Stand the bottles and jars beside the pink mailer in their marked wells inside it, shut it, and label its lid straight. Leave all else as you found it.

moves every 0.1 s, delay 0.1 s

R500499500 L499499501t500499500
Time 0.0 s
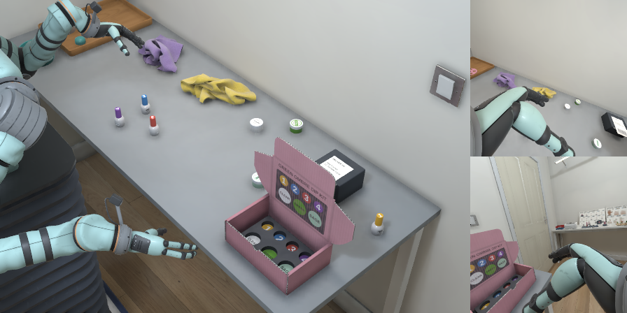C542 R467776483562553557573487433080t513490603i518589604m503590605e354746448 L430736622573557463475473407081t513510603i518411604m503411605e345759637

L497508507502500501500t500494501i500506501m500506500
L495522517504500502500t500489501i500511501m500512500
R499498501 L492532526507501504500t500485501i500512501m500512500
L490537530509501506500t500487500i500511500m500512500
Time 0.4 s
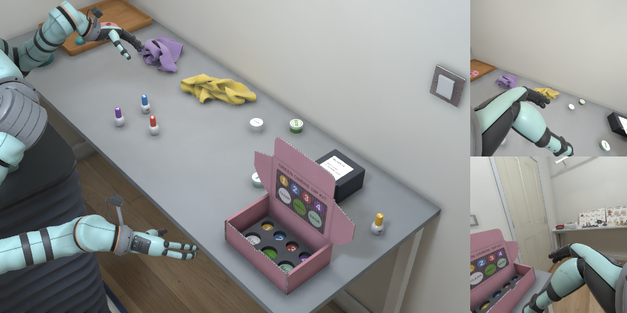C542 R467776483562553557573487433080t513490603i518589604m503590605e354746448 L429743627572561466475476406071t513503604i518420606m503419605e340759639

L490538531511502507500t500489500i500511500m500512500
L491539531512502508500t500488500i500511500m500512500e472493513
L492539531512501508500t500494500i500510500m500511500e476492511
L492539531512501508500t500495500i500505500m500505500e479493508
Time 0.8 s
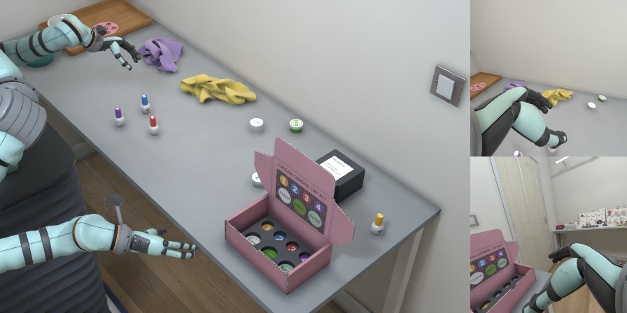C542 R466776483562553557573487433080t513490603i518589604m503590605e354746448 L424761641563573475475489404043t513488605i518433606m503433605e326758644

L492539531512501507500t500500499i500501500m500501500e483494507
L492540531512501507500t500495499i500503499m500501499e487495506
L492540530512501508500t500499500i500502500m500502500e491496504
L493540530512501508500t500497500i500503500e494496503
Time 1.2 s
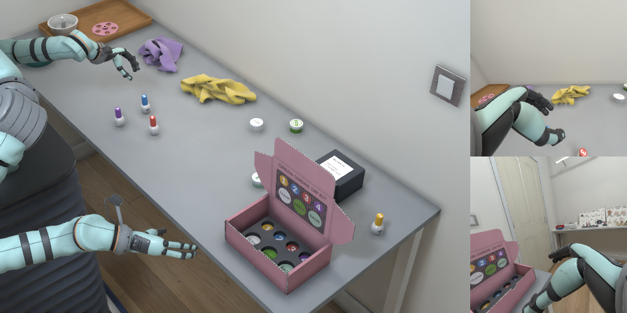C542 R466776483562553557573487433080t513490603i518589604m503590605e354746448 L421780655554583488473504404035t513484604i518437605m503437605e318755647

L494538528512501507500t500492499i500507499m500504500e498497502
L494536526511501506500t500499500i500499500m500501500
L495529520508501505500i500498500m500499500
L497520514506501504500t500504501
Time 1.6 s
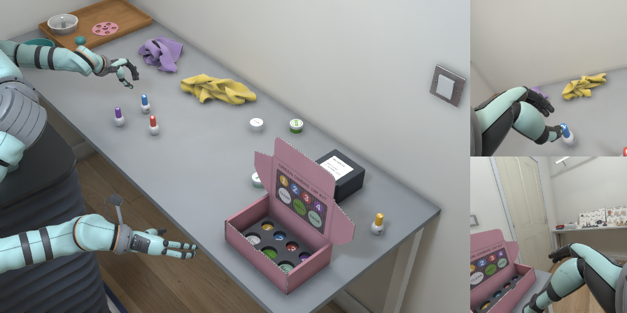C542 R467776483562553557573487433080t513490603i518589604m503590605e354746448 L417797667545589502470517406028t513480604i518440605m503439605e316754648

L499512508504500503500m500499500
L500505503
L501501501
L500500500
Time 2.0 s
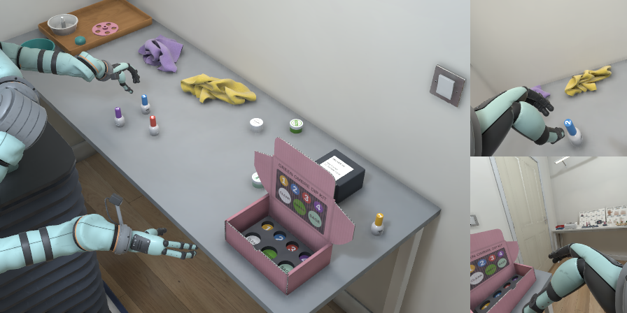C542 R467776483562553557573487433080t513490603i518589604m503590605e354746448 L417802670542591506469520407033t513484605i518438605m503438605e318755647

hold
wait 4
L500498500
hold
L500498500
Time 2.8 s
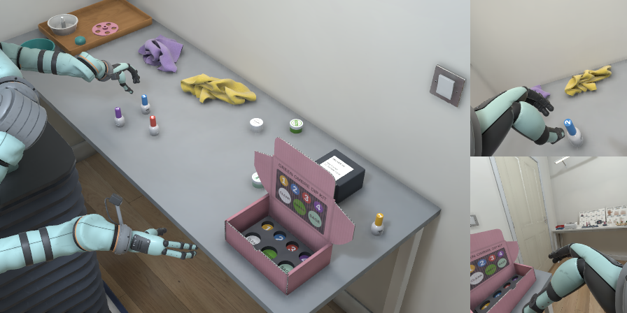C542 R467776483562553557573487433080t513490603i518589604m503590605e354746448 L417802670542591506469520407033t513484605i518438605m503438605e318755647

hold
hold
L505509504501500500500
L510518507
L511520506
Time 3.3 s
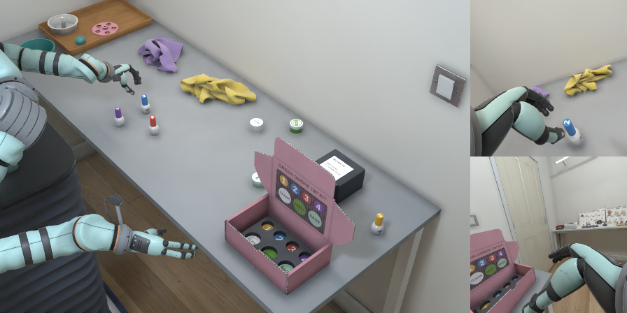C542 R466776483562553557573487433080t513490603i518589604m503590605e354746448 L418805672542591507469521407033t513484605i518438605m503438605e319755647

L509517504e513502498
L508515503
L507514502
L505511501
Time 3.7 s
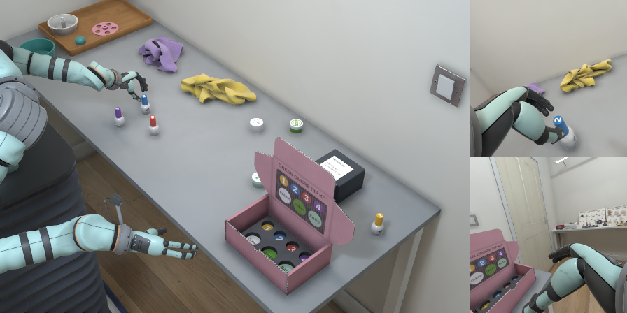C542 R467776483562553557573487433080t513490603i518589604m503590605e354746448 L423813674542591507469521407033t513484605i518438605m503438605e325757645

L503507500
L502504500
L501502500
hold
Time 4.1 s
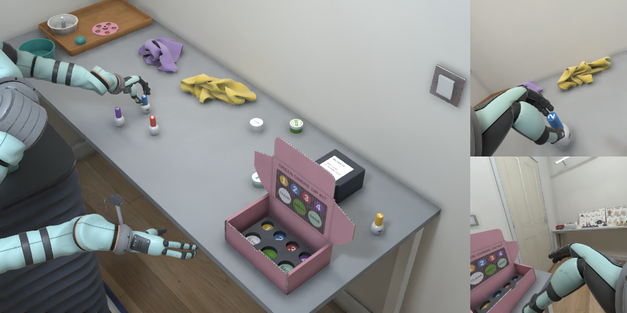C542 R467776483562553557573487433080t513490603i518589604m503590605e354746448 L424816674542591507469521407033t513484605i518438605m503438605e328758644

hold
Rt500502501i500498501m500497500 Lt500496500i500503500m500503500
Rt500508501i500492501m500492500 Lt500494500i500505500m500505500
Rt500511501i500489501m500488500 Lm500505500
Rt500512500i500488500m500488500 Lt500495500i500505500m500505500
Rt500512500i500489500m500488500 Lt500495500i500505500m500505500
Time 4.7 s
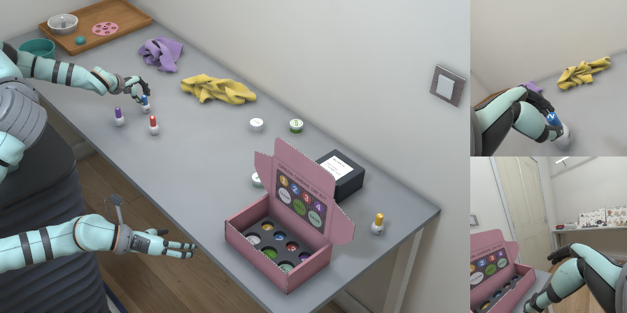C542 R467776483562553557573487433072t513497605i518581606m503582605e354746448 L424816674542591507469521407025t513479605i518442605m503442605e328758644

Rt500512500i500489500m500488500 Li500505500m500505500
Rt500513500i500488500m500488500 Lt500496500i500505500m500505500
Rt500504500i500499500m500499500 Lt499500500i500505500m500505500
Rt500509499i500496499m500499499 Li500500499m500505500
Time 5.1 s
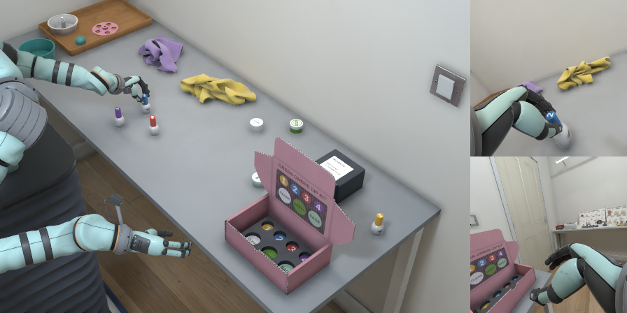C542 R467776483562553557573487433044t513511605i518567606m503568605e354746448 L424816674542591507469521407016t513475605i518447606m504448605e328758644

Rt500502500i500496500m500496500 Lt500497499i500502499m500500499
Rt500503500i500495500m500495500 Lt501489497i500504498m500501499
Rm500496500 Lt502484495i499508498m500502498
Rt500506499i500497499m500499499 Lt501486496m500504499
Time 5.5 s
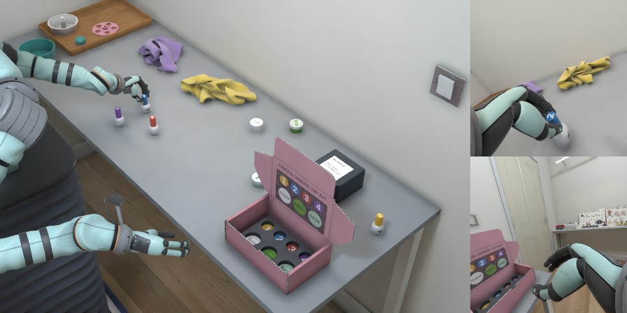C542 R467776483562553557573487433035t513516604i518563605m503564605e354746448 L424816674542591507469521407014t513476605i518448605m503449605e328758644

Rt500501500i500499500m500499500 Li499508498
R499500503500499500500t500499500i500501500 L500497500i500509497m500505498
R498504516497495500500 L500488500
R497509532494491500500i500501500 L499477500500501500500t501487496
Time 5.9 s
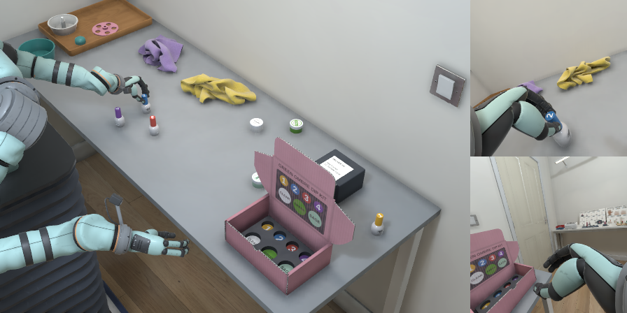C542 R466776484562553557573487433031t513518604i518561605m504563605e354746448 L424816674542591507469521407012t513474604i517449605m503449605e328758644

R496512542493487500500 L496468500e488490512
R494512546493486500500 L492461500500503500500t501486496m501505498e484485516
R493510548493485500500 L489458500498507501500t501484495i499508498m501506498e480479521
R492509549492485500500 L489460500497511501500i499509497m501506497e479473523
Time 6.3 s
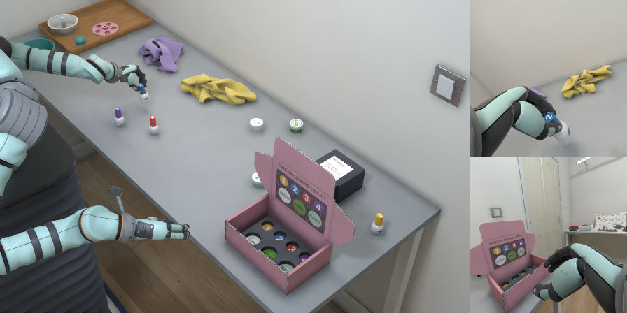C542 R465781501552559561583481448033t513516604i518562605m504562605e359751449 L422803673542591506467521408011t513474604i518450605m503449605e323754648

R491508549492485500500 L491468500498510501500e484476519
R491507549492485500500 L493477500498507501500e489482513
R491507549492485500500 L496487500e494490507
R491507549493485500500 L499493500e498495503
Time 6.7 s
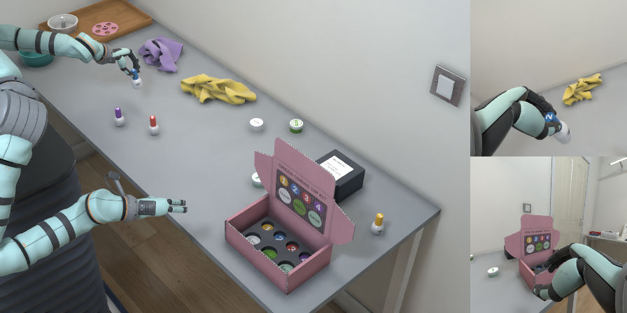C542 R460786523539566564592475470033t513516604i518562605m504562605e369757451 L418790673541591498455518413011t513473604i518450605m503449605e316744656

R490506549493484500500
R490506549492484500500e539514511
R490505549492485501500e540515516
R489505549492485501500e539515521
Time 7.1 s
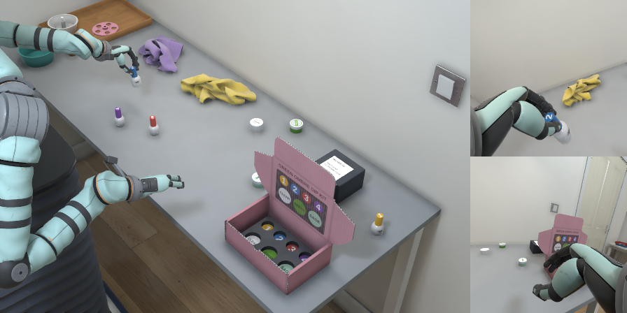C542 R456789545526574563596472494033t513516604i518562605m504562605e383763455 L418789673540591497454517413011t513473604i518450605m503449605e315743657

R489504549492485500500e537514525
R489504549492485500500e536513530
R489504550492485500500e535511533 L499498499
R489504550492485500500e534508537
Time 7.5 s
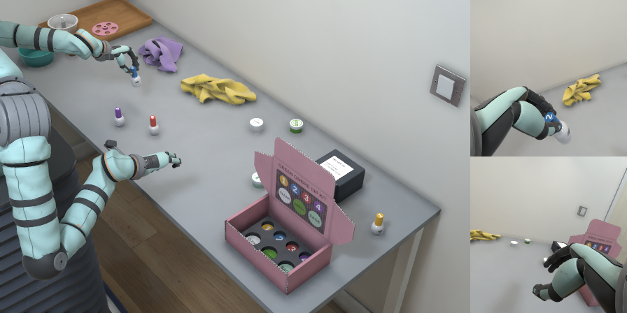C542 R451792566513581557594472518033t513516604i518562605m504562605e399770467 L418789673540591497454517413011t513473604i518450605m503449605e315743657

R489504550492485501500e533506539
R489504549492485501500e531503541
R488504549493485500500e528501543
R488503549494487500500e523498546
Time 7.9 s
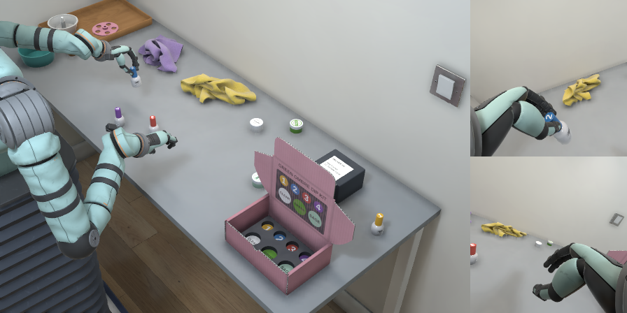C542 R446795588502588548588476541033t513516604i518562605m504562605e412773484 L418789673540591497454517413011t513473604i518450605m503449605e315743657

R488504549496491501500e514498548
R487504549498495501500e511495548
R487504549e510492547 L499498499
R488504548500500500500e504491547
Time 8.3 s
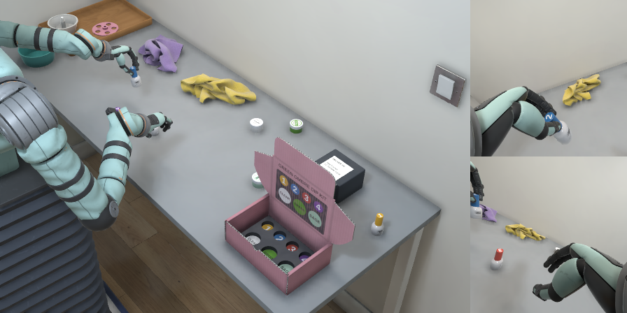C542 R441798610495591542581479555033t513516604i518562605m504562605e419772505 L418789673540591497454517413011t513473604i518450605m503449605e315743657

R489504545e497491545
R490504540e495490541
R492503530
R495501519
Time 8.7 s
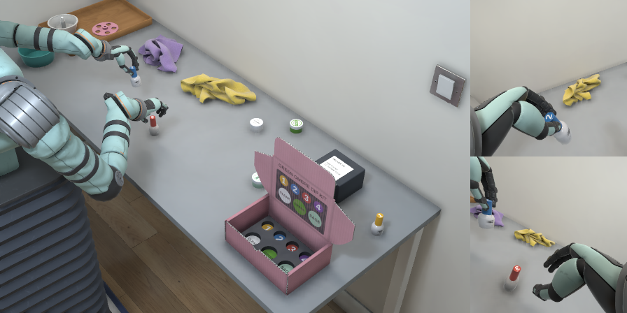C542 R436801630495591541581479555033t513516604i518562605m504562605e419768524 L418789674540591497454517413011t513473604i518450605m503449605e315743657

R497500510
R498500504
hold
R500498499
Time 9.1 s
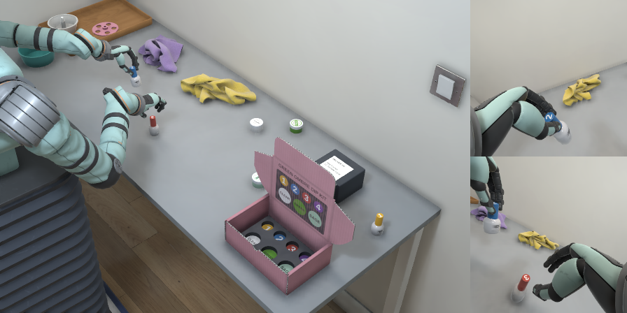C542 R434802636495591541581479555033t513516604i518562605m504562605e418766530 L418789673540591497454517413011t513473604i518450605m503449605e315743657

hold
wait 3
R500497498 L500498498
R500497497
L499497498
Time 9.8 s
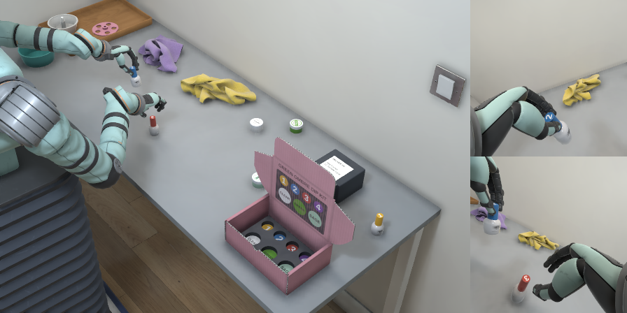C542 R434802636495591542581479555033t513516604i518562605m504562605e418766530 L418789673540591497454517413011t513473604i518450605m503449605e315743657

hold
L500498498
R500499500
R500507505
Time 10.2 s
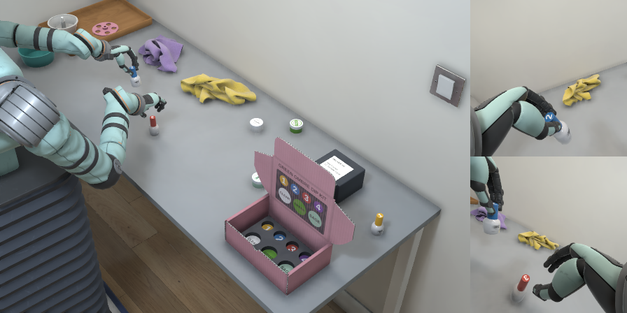C542 R434802636495591542581479555033t513516604i518562605m504562605e418766530 L418788673540591497454517413011t513473604i518450605m503449605e315743657

R499516511e504492514
R499519512e507489517
R500517510e507488516
R499515508e505488515
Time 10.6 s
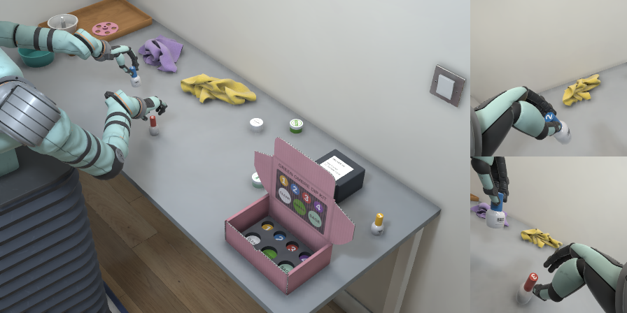C542 R434809641495591542581479555033t513516604i518562605m504562605e419763535 L418788673540591497454517413011t513473604i518450605m503449605e315743657

R499514506e504489515
R499510504e502490513
R500507503e500492510
R500504501e501494508
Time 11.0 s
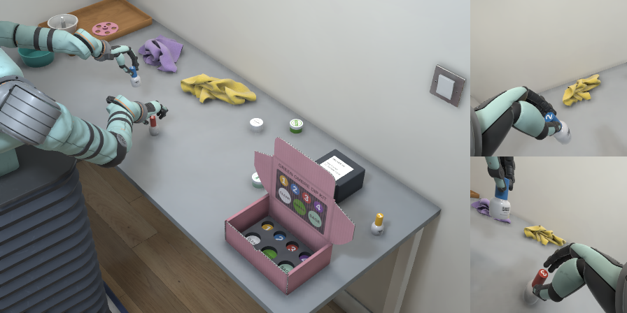C542 R434815644495591542581479555033t513516604i518562605m504562605e421758541 L418788673540591497454517413011t513473604i518450605m503449605e315743657

R500501500e502496505
Re501497503
hold
hold
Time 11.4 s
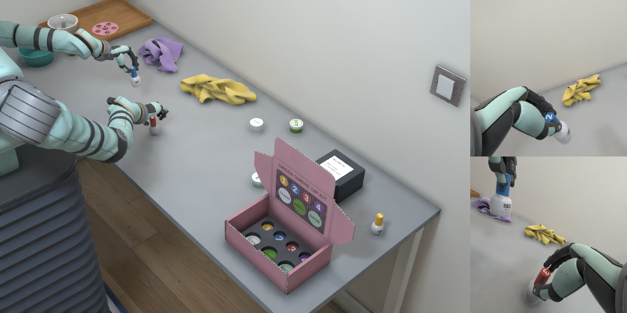C542 R434816645495591542581479555033t513516604i518562605m504562605e421757543 L418788673540591497454517413011t513473604i518450605m503449605e315743657

hold
Rt500505500i500495500m500495500
hold
Rm500495500
Rt500504500i500495500m500495500
Rt500503500i500495500m500495500
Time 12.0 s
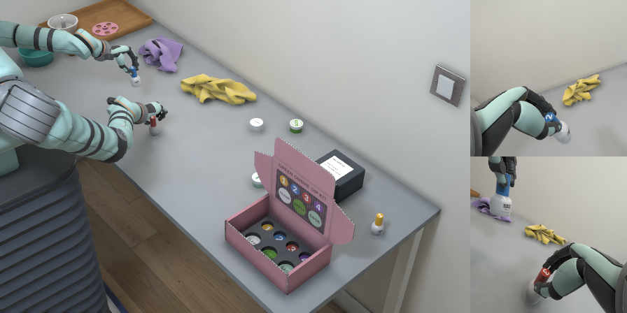C542 R434816645495591542581479555024t513521604i518558605m504558605e421757543 L418788673540591497454517413011t513473604i518450605m503449605e315743657

Rt500503500i500495500m500495500
Rt500504500i500495500m500495500
Rt500504500i500495500m500495500
Rt500499500i500499500m500495500
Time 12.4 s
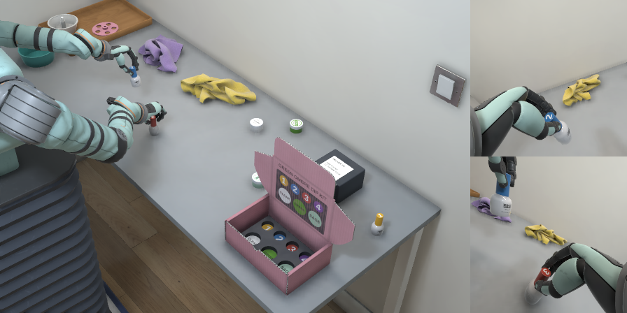C542 R434816645495591542581479555016t513523604i518553605m504552605e421757543 L418788673540591497454517413011t513473604i518450605m503449605e315743657

Rm500495500
Rt500504499i500497499m500499499
Rt501512497i500493498m500499499
Rt501513497i500493498
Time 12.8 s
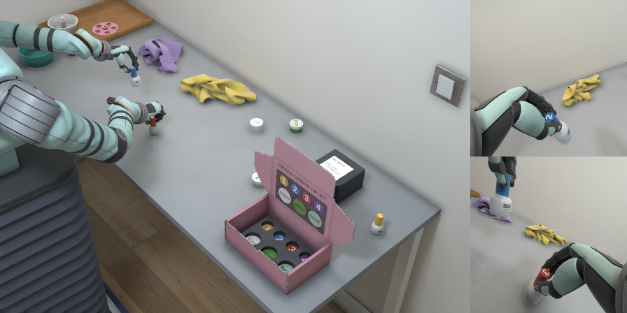C542 R434816645495591542581479555015t513522605i518552605m503548606e421757543 L418788673540591497454517413011t513473604i518450605m503449605e315743657

Rt501513497i499492498m500497499 Lt500485495i499508497m501508497
R500494498i499491497m500496498
R501483497e512498495
R505478489t501512497e522499486
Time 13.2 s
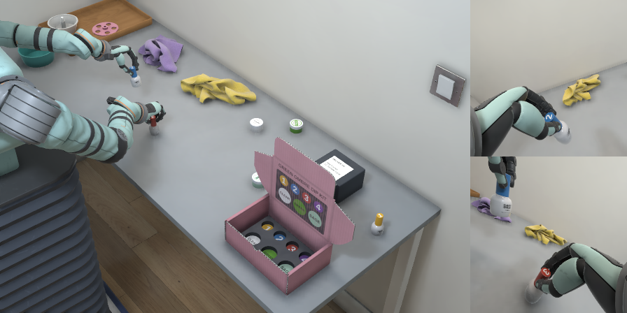C542 R434816644495591541581479555012t513525604i518551606m503549605e422757543 L418788673540591497454517413011t513473604i518450605m504449605e315743657

R513482474t501514496i499491497e526505471
R520486461501502500500t501516495i499490496e525509460
R524488455501505500500t502517494i499489496m501496498
R525489453500507500500
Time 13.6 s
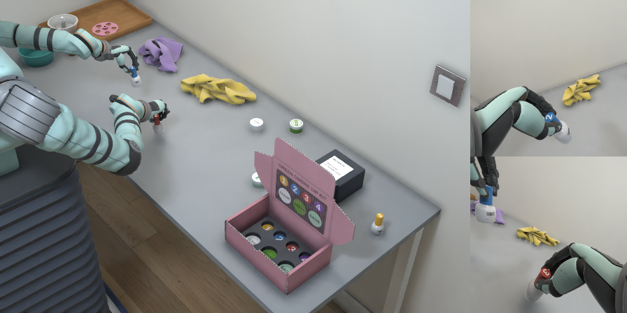C542 R439808635496591542582479553012t513525605i517550605m503548605e432759531 L418789673540591497454517413011t513473604i518450605m504449605e315743657

R525490452500508500500
R526490452500508500500
R526489452500508500500
R526489452500509500500
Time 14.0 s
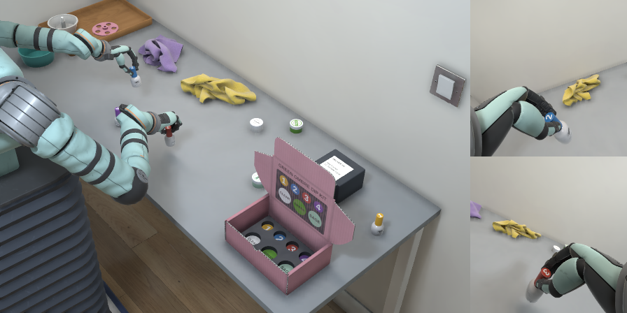C542 R451804615501591542587479544012t513525604i517550605m504549605e437762511 L418788673540591497454517413011t513473604i518450605m504449605e315743657

R526490452500509500500e505497459
R525490452500508500500e506493460
R525489451500508500500e504492460
R525489451500509500500e503491461
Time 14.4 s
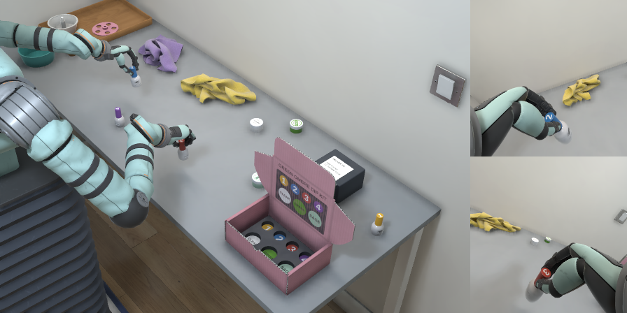C542 R462799594505591542592479533012t513525604i517550605m504549605e439761493 L418788673540591497454517413011t513473604i518450605m504449605e315743657

R525489452500509500500e502489462
R525488452500509500500e501486463
R524488452500509500500e501483464
R524488452500509499500e500481465
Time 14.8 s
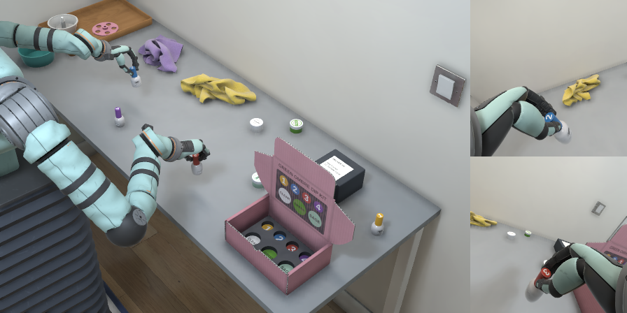C542 R473795573510590541596480521012t513525604i517550605m504549605e440756475 L418788673540591497454517413011t513473604i518450605m504449605e315743657

R523488452500508499500e499479466
R523487452499508500500e498477467
R523487453499509500500e499475470
R523488454500509500500
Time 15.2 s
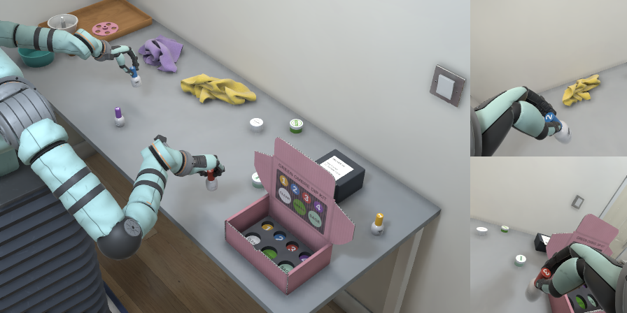C542 R484790552516591540597479509012t513525604i517550605m504549605e439747460 L418788673540591497454517413011t513473604i518450605m504449605e315743657

R521489457500508500500
R518491463500506499500
R512493473
R507495484
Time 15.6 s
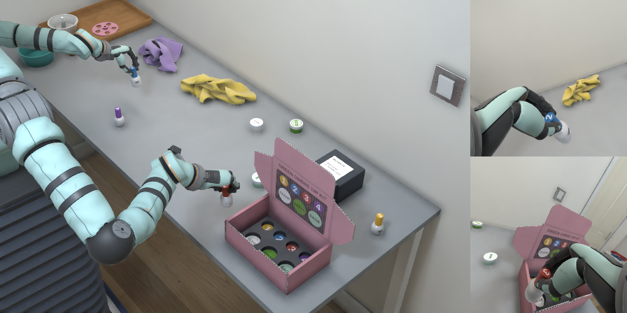C542 R494786534520590538598479498012t513525604i517550605m504549605e438736448 L418788673540591497454517413011t513473604i518450605m504449605e315743657

R504496492e503490496
R501497496
hold
hold
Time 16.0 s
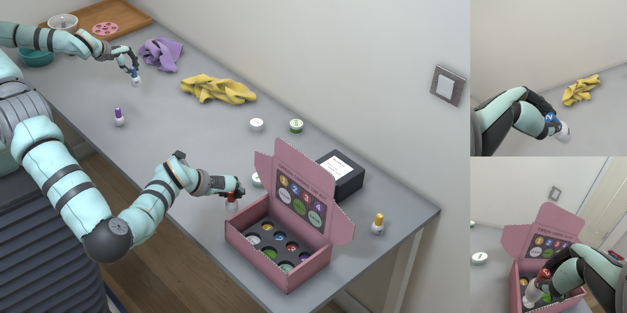C542 R496785529521590538598479497012t513525604i517550605m504549605e438731446 L418788673540591497454517413011t513473604i518450605m504449605e315743657

hold
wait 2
R499499500
R499499501
hold
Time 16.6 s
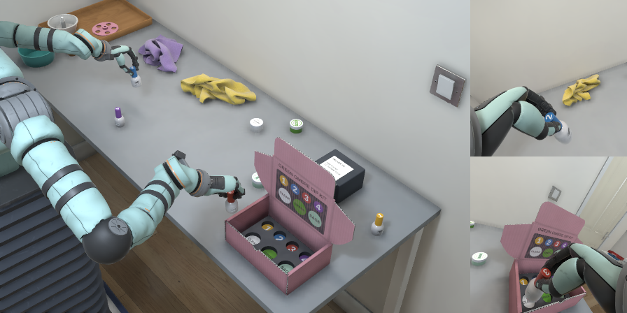C542 R496785529521590537598479497012t513525604i517550605m504549605e438731446 L418788673540591497454517413011t513473604i518450605m504449605e315743657

hold
R498498499
B501496500
B502487501
B504477503
